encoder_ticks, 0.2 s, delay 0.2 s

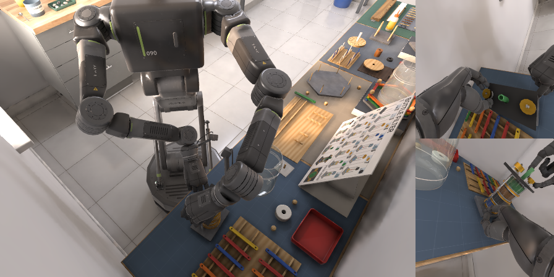R joints 71 1 -121 88 -165 68 -68, 433 96 10, 20 5 -98, 96 20 20, 0, tips 32 78 95, 29 110 121, 6 40 64, -10 37 59, -22 37 54. L joints 77 20 -79 50 110 -69 -66, 584 84 172, 0 0 -100, -4 100 0, 29, tips 15 -25 124, 24 -69 125, 7 -69 125, -10 -40 66, -21 -39 60. Torso joints 373. Base. Camera 865 92 893, -61 4 -79, 9 100 -2
2853,2055,676,3051,169,2826,1269,0,32,78,95,29,110,121,6,40,64,-10,37,59,-22,37,54,2930,2277,1144,2613,3304,1263,1297,29,15,-25,124,24,-69,125,7,-69,125,-10,-40,66,-21,-39,60,373,0,0,2048

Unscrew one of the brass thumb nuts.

2852,2053,675,3045,188,2816,1257,0,32,78,94,28,98,125,5,40,65,-10,38,59,-22,38,55,2929,2301,1133,2667,3280,1312,1387,17,15,-31,124,24,-64,125,7,-63,125,-10,-40,66,-21,-39,60,373,0,0,2048
